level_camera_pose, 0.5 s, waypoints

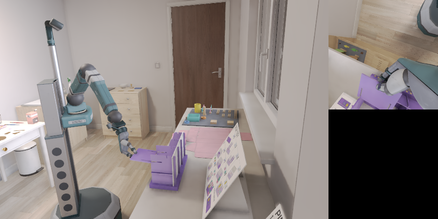R -178 527 1049, 74 23 -64, -26 96 5, 0, tips 16 39 124, 22 53 125, 5 52 126. Base. Camera 669, -1 28 96, 100 5 0
R456632512574523436474596505000t500500500i500500500m500500500 B500500500

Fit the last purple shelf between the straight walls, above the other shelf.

R467633510575519436479598504000t501518493i499490496m500493497
